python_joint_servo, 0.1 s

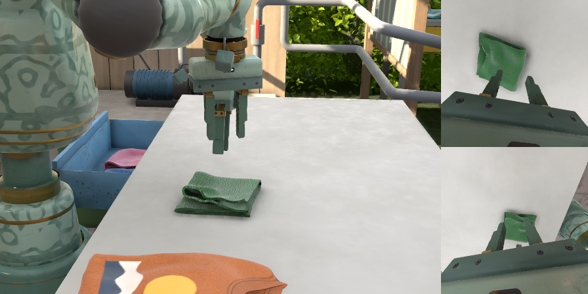R joints 55 63 -66 127 104 -109 5, 353 -275 974, 1 0 -100, -100 0 -1, 39. L joints 71 -1 -97 77 98 -81 81, 381 -108 888, -8 -20 -98, 36 91 -21, 49. Torso joints 405. Base. Camera 149 -1185 1269, 20 92 -33, 98 -21 0
right.servo_j([0.965, 1.108, -1.159, 2.208, 1.819, -1.906, 0.081])
right.gripper.move(0.039)
left.servo_j([1.239, -0.018, -1.700, 1.345, 1.716, -1.407, 1.419])
left.gripper.move(0.049)
torso.move(0.405)
base.move(0.000, 0.000, 0.000)

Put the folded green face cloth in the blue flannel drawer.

right.servo_j([0.964, 1.108, -1.159, 2.208, 1.819, -1.905, 0.080])
left.servo_j([1.224, -0.029, -1.702, 1.319, 1.705, -1.397, 1.403])
